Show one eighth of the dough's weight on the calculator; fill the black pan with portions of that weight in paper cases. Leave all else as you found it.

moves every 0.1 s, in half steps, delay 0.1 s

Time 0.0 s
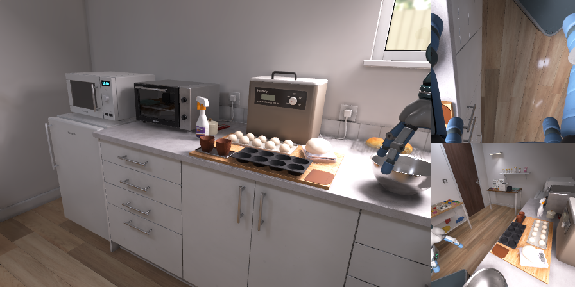C518 R623561401500600500405500469160t500407658i593500658m500593658r407500658e653504339

hold
R500494500
R500482500e500482500
R500466500e498464498
R498450500e502452502
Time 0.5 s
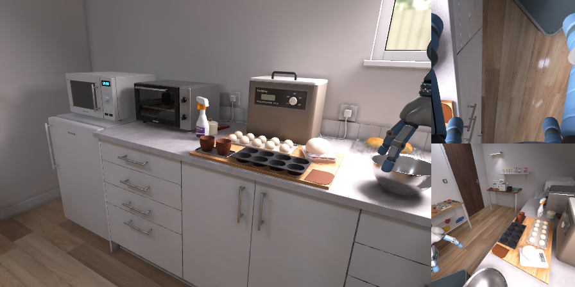C518 R623557402500600500405500469160t500407658i593500658m500593658r407500658e654501339

R500442498e511450502
R502442500e508452500
R500448500e502454500
R498452500e498454500
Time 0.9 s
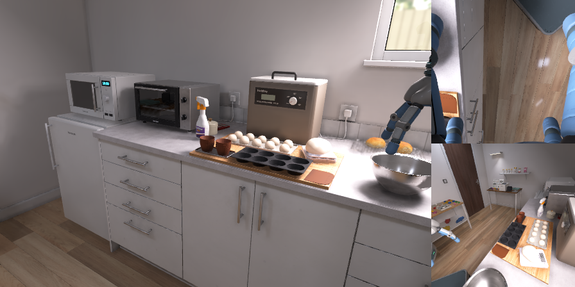C518 R623546401501600500405501469160t500407658i593500658m500593658r407500658e655490339

R500456500e496454499
R502468500e487460497
R500484500e489478496
hold
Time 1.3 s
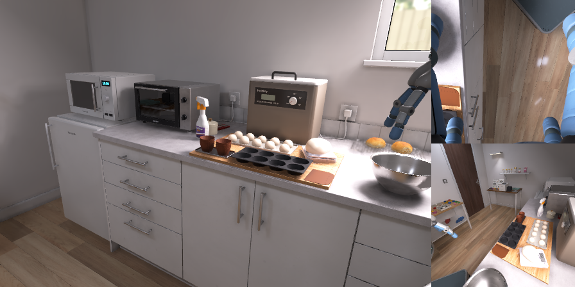C518 R623539401500600500405500469160t500407658i593500658m500593658r407500658e653482339

hold
R494492512502510502500e509498512
R483482524505522505500e513496524
R477474534510534508500e509496529
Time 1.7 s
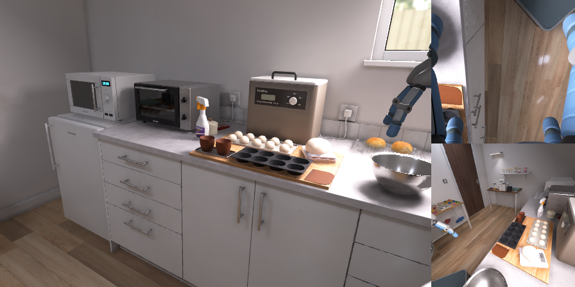C518 R621537404499600502403499476160t500407658i593500658m500593658r407500658e655482341

R472470539512540510500e499498523
R467468544512544510500e487500515
R467466546512544510500e471502507
R467466546512544510500e453504500
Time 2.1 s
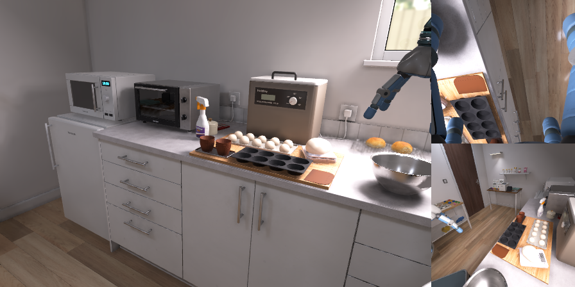C518 R615531413494599511400493506160t500407658i593500658m500593658r407500658e652482345

R467464544512544510500e438506499
R466464542512544510500
R470464541512544508500
R475468534512538508500
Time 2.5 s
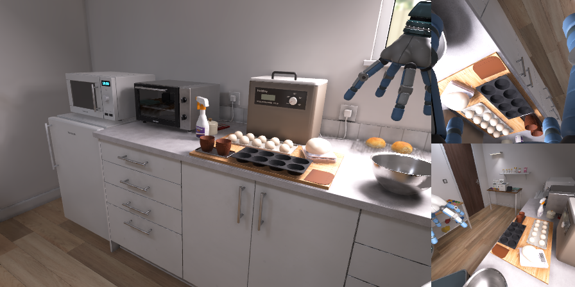C518 R608524422492597521408485537160t500407658i593500658m500593658r407500658e639483346

R479476525510528506500
R491486514505516503500
hold
R500498502
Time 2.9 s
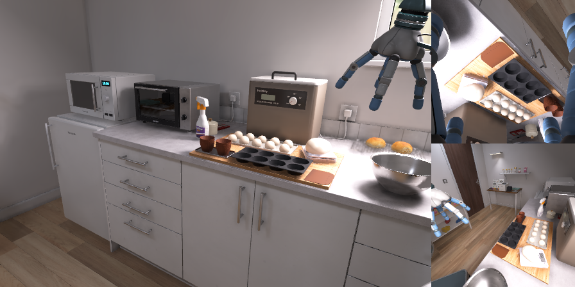C518 R605521426493596526415481548160t500407658i593500658m500593658r407500658e631483346

hold
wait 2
Rt500501500
Rt500519507i491500504m500491504r509500504
Rt500554511i472500510m500472510r528500510
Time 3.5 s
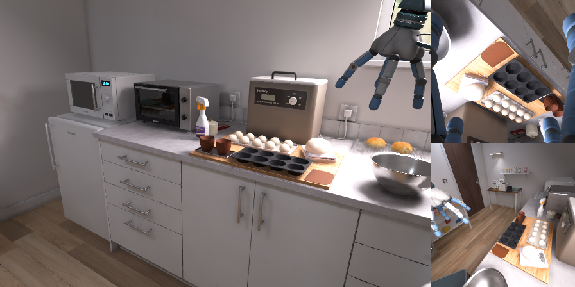C518 R606521426493596526414481548160t500408658i593500658m500593658r407500658e631483346

Rt500584502i449500511m500449511r551500511
Rt500600476i449500507m500449507r551500507
Rt500571472i457500501m500457501r543500501
hold
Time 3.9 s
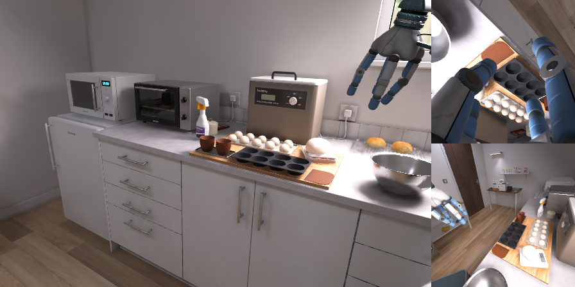C518 R606521426493596526414481548015t500509655i543500669m500543669r457500669e631483346

Rt500510492i489500499m500489499r511500499
Ri495500499m500490499r505500499
Rm500492499
Rt500506495m500490498 B501500506
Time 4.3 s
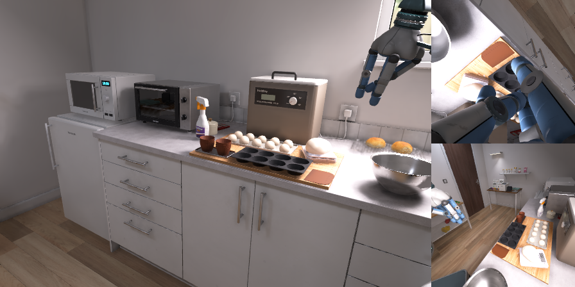C518 R606521426493596526414481548000t500523647i526500668m500536669r474500668e631483346

Rt500506495 B504500516
Rm500491498 B507500530
R496500501t500505495m500497499 B509500541
Rm500497499 B511501551
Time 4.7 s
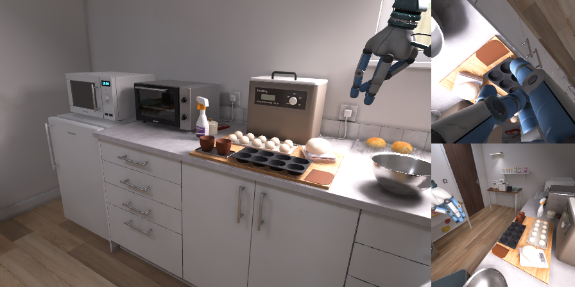C518 R598521427491596526412481543000t500524646i525500668m500535669r475500667e627483348

Rm500495498 B514501559
B515501565
B516501570
R500500498t500503497 B517501575
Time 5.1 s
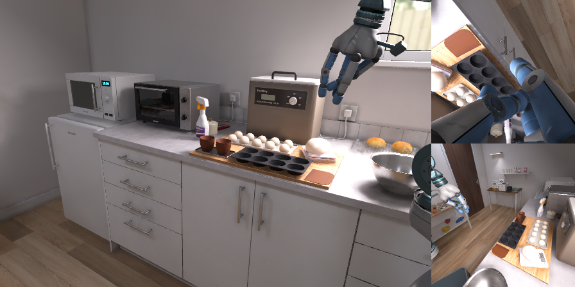C518 R573521425487596524405481526000t500525645i525500668m500536668r475500667e616483354

B518501578
B518501578
B518501576
Rt500502497 B517501573
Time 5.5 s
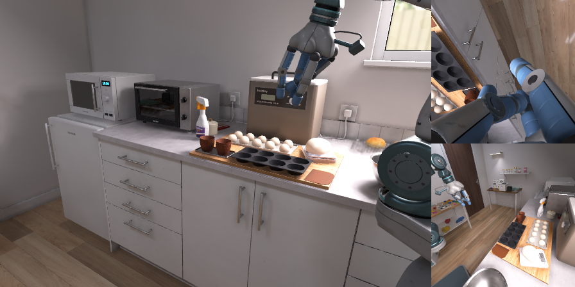C518 R544521416482596520402481503000t500525644i525500668m500535668r475500667e601483357

Rm500496499 B516501568
B514501561
B512501553
B510501543
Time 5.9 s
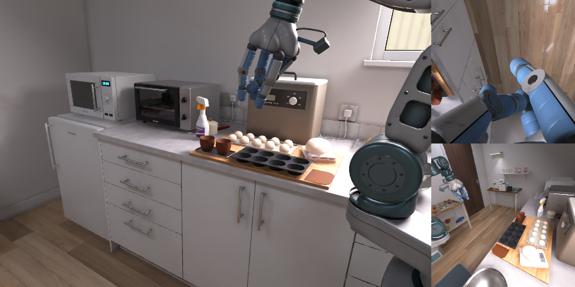C518 R520521404478596516403481484000t500524644i525500668m500534667r475500667e589483357

B508500532
R500500502m500497499 B505500520
R502500502 B503500509
R502500502 B504500502
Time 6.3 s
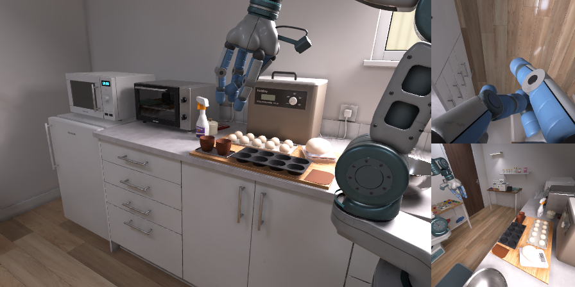C518 R511521397477596514405481475000t500524644i525500668m500534667r475500667e585483356

B509500500
B517500500
B526500500
B534500500
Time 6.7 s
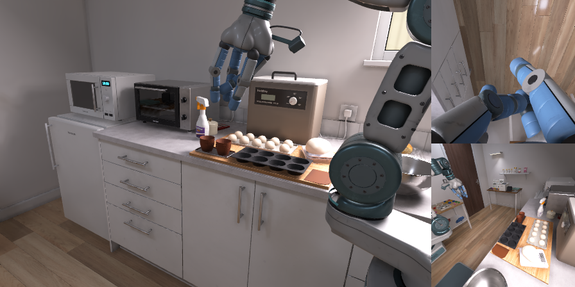C518 R507521399477596514405481475000t500524644i525500668m500534667r475500667e579483360

Rt500502498 B540500500
B546500501
B552500501
B558500501
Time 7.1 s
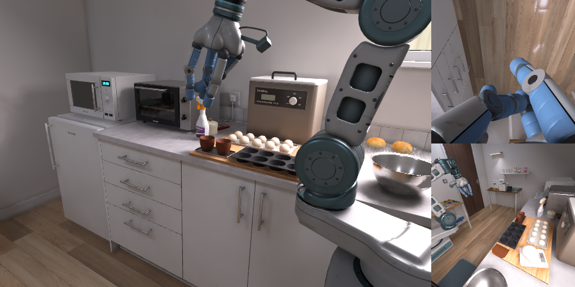C518 R490521408477596514405481475000t500524644i525500668m500534667r475500667e561483369

B562500501
B566500501
B568500501
B570500501
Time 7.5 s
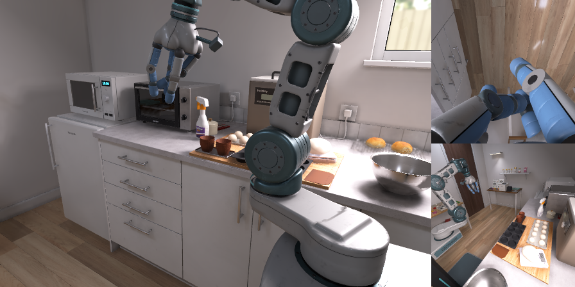C518 R466521421477596514405481475000t500524644i525500668m500534667r475500667e536483382

B571500501
B571500501
B570500501
B567500501
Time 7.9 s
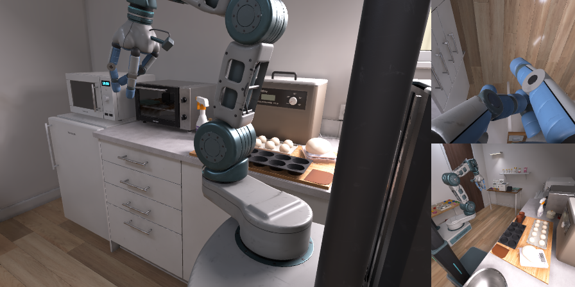C518 R438521435477596514405481474000t500524644i525500668m500534667r475500667e509483397

B564500501
R502498500m500498499 B561500501
B557500501
B551500501
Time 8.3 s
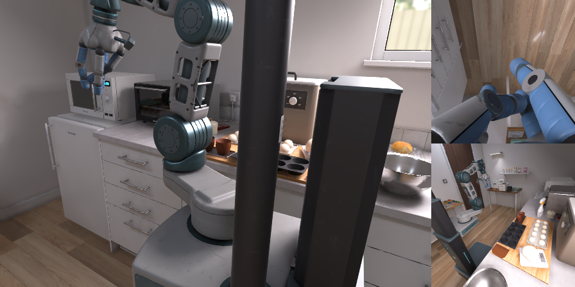C518 R413521447477596514405481474000t500524644i525500668m500534666r475500667e485483409

B544500501
Rm500497500 B538500501
B531500501
B523500501
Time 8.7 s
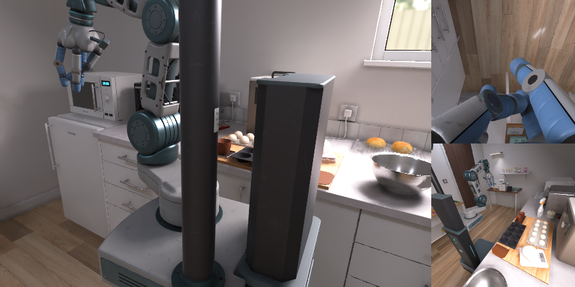C518 R396521456477596514405481474000t500524643i525500668m500535666r475500667e470483417

B515500500
B507500500
B502500497
B502500492
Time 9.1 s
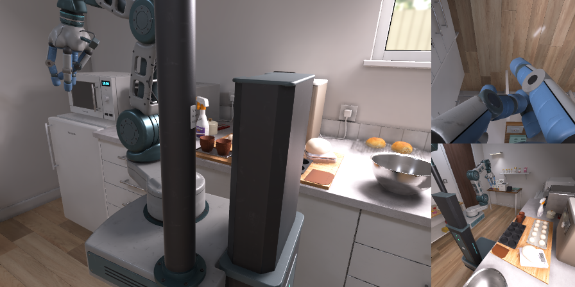C518 R391521458477596514405481474000t500524643i525500668m500535666r475500667e466483419

B504500485
B506500478
B508500471
R502500502 B510500465
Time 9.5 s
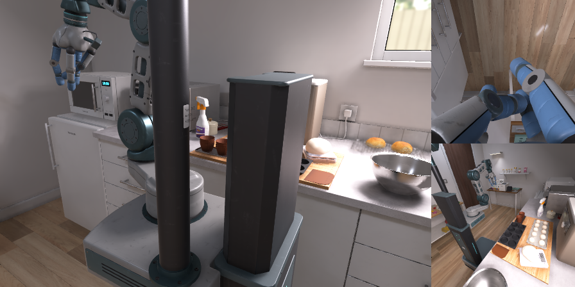C518 R393521464477596515404481479000t500524643i525500668m500535667r475500667e466483422

B511500459
B513500453
B514500448
B516500442
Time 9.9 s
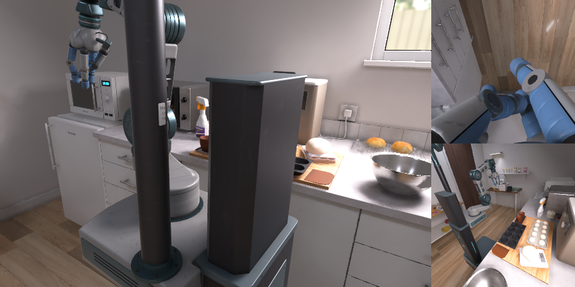C518 R400521479479596518402481491000t500524643i525500668m500535667r475500667e466483428

B517499437
B519499432
R500500502 B520499429
Rm500498499 B521499425
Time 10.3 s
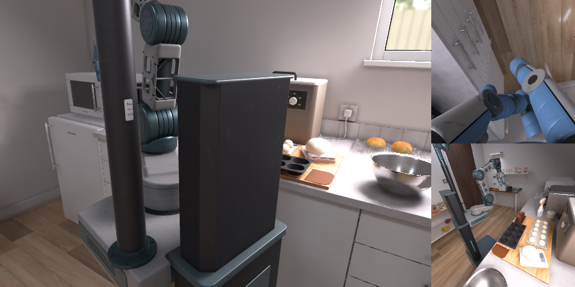C518 R413521499483596521402481510000t500524643i525500668m500535666r475500667e468483436

B521499421
R502500500 B522498418
Rm500497500 B523498416
B524498415
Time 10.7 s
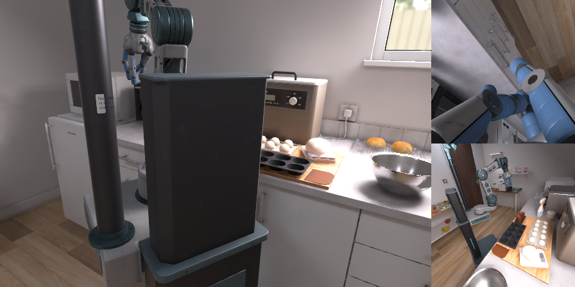C518 R434521519489596525407481533000t500525643i525500668m500535666r475500667e473483446

B524498415
B524498414
B523498415
B523498416
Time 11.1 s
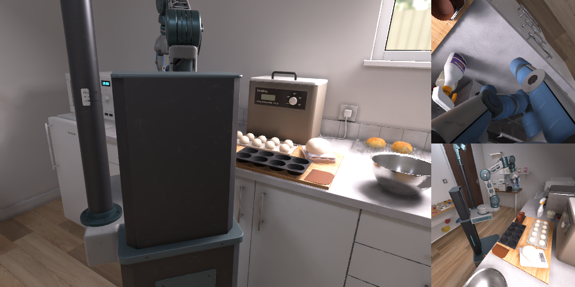C518 R461521536495596527419481555000t500525643i525500668m500535667r475500667e480483455

B523498417
B523498419
B522498422
B521498426
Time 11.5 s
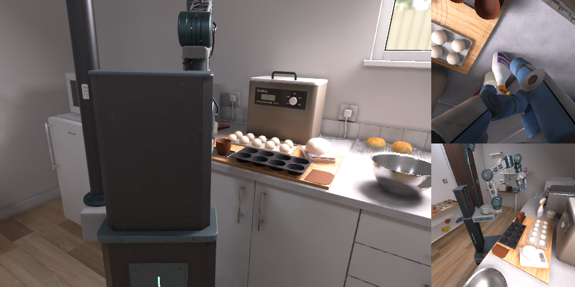C518 R491521544502596527435481574000t500525643i525500668m500535667r475500667e489483461

B520498429
B519498433
B518498438
B516499443
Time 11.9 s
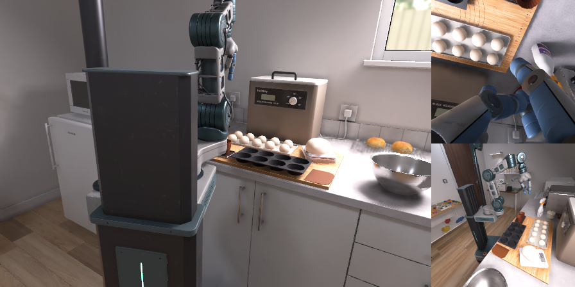C518 R517521546508596526452481586000t500525643i525500668m500535667r475500667e498483464

B515499448
B513499453
B512499458
R498500500 B510499464
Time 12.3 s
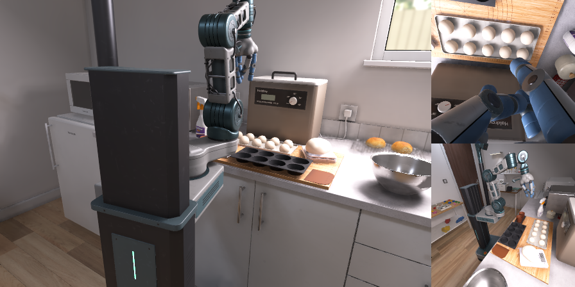C518 R536521543512596524466481592000t500525643i525500668m500535667r475500667e504483466

Rm500498499 B508499470
Rt500501499 B506499477
B505499484
R498498500m500497500 B503499490
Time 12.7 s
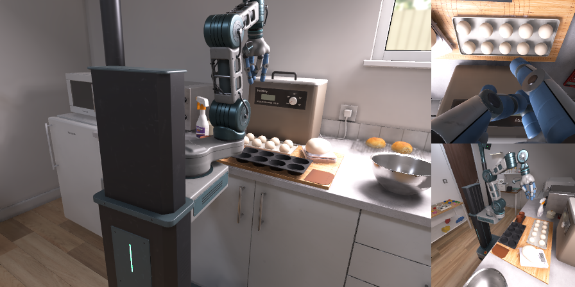C518 R546521541514596523474481595000t500525643i525500668m500535666r475500667e507483466

hold
hold
hold
Rt500502498
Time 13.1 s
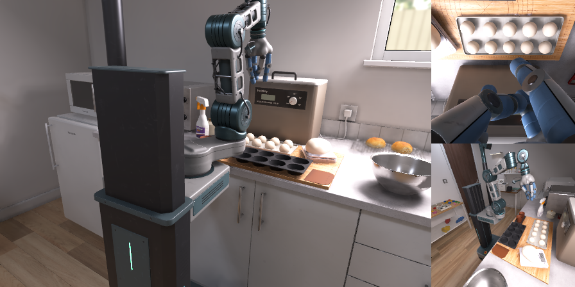C518 R547521540514596523475481595000t500524644i525500668m500535667r475500667e507483466

hold
hold
R495506513500506502500 B500500500
R489514531503512503500
R480526558505520503500
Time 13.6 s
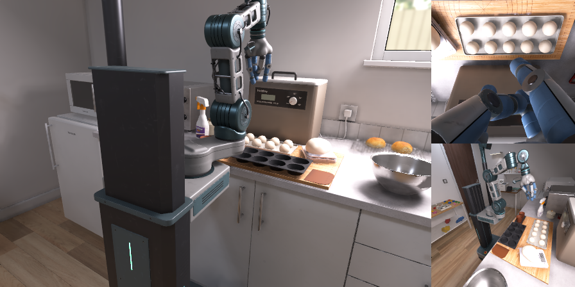C518 R546522543514596523479480596000t500524643i525500668m500535667r475500667e505483469

R474534576505526505500
R465540592506534507500e431494585
R464542596508538506500e453492576
R465544598508538506500e471494570
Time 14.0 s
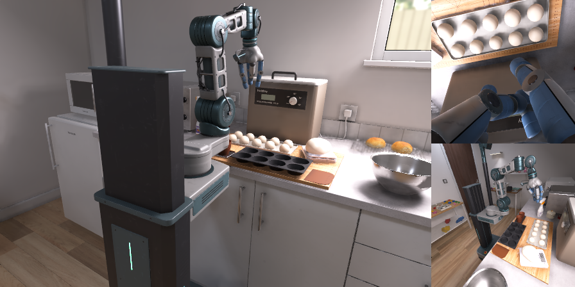C518 R540530561514596524502475597000t500524643i525500668m500535667r475500667e493482486

R463546602508538506500
R464546604510540506500
R463546602510538506500
R464542596508536506500
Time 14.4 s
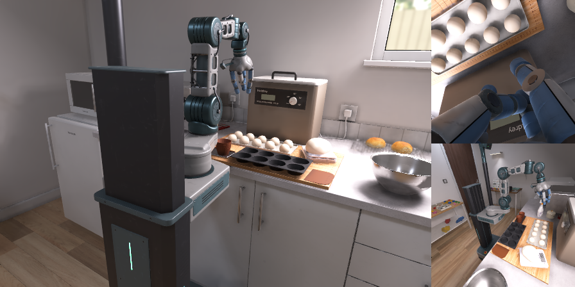C518 R532540582516596525530471591000t500524643i525500668m500535667r475500667e491482501

R469538589508532506500
R476530569507524505500
R485520544507516503500
R492508520504508501500
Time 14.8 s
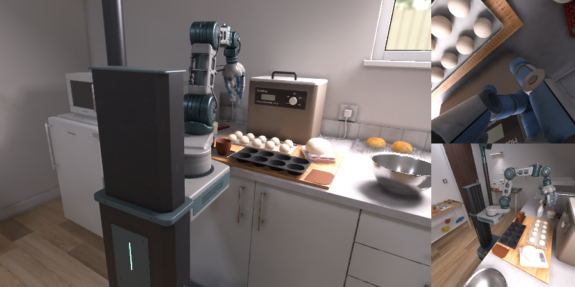C518 R527546596517595525547470583000t500524643i525500668m500535667r475500667e491484512

hold
hold
hold
R499506513503506505500
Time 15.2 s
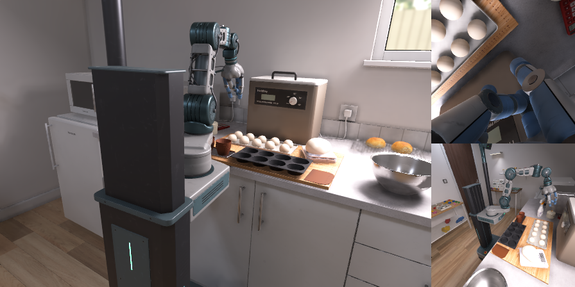C518 R527546597517595526548469582000t500524643i525500668m500535667r475500667e491484512

R494516526507512511500
R489526543512518516500
R486532554517522521500
R485536561517526523500m500498499
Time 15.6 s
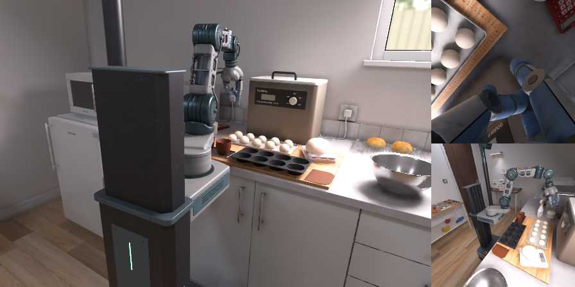C518 R525551605511594531560469573000t500524643i525500668m500535667r475500667e494486516

R485538563518526525500
R483538563520526524500t500501499
R483538563520526524500
R483538561520526524500m500497500
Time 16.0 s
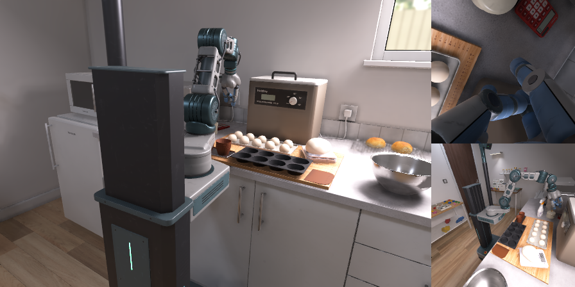C518 R521559618502591541578473557000t500524643i525500668m500535666r475500667e499489523

R483540563520526524500
R483540563516526525500
R482542566514524526500
R480544568512522528500
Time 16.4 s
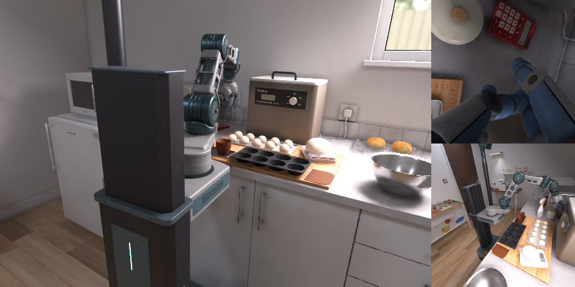C518 R517567632495586551591482539000t500524643i525500668m500534666r475500667e501494532

R480546568510520528500
R482546567508520527500t500502498
R481544564508518525500
R485536551507514521500
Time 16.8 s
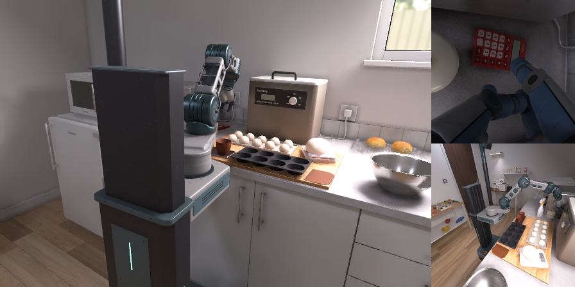C518 R512577646486581557597499525000t500524643i525500668m500534666r475500667e505504542

R491524535505510515500
R498512517504506507500
hold
R498500500
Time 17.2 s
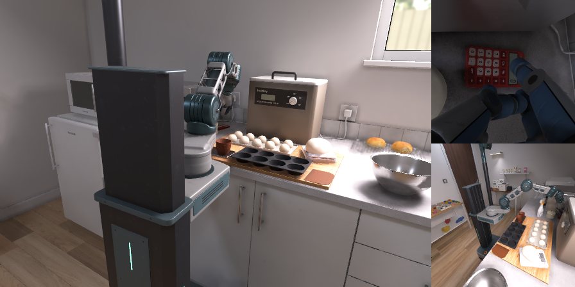C518 R511580650484579559598505520000t500524643i525500668m500534666r475500667e506508545

hold
hold
R494510508500494502500
R487520515500486502500
R481534527498478502500
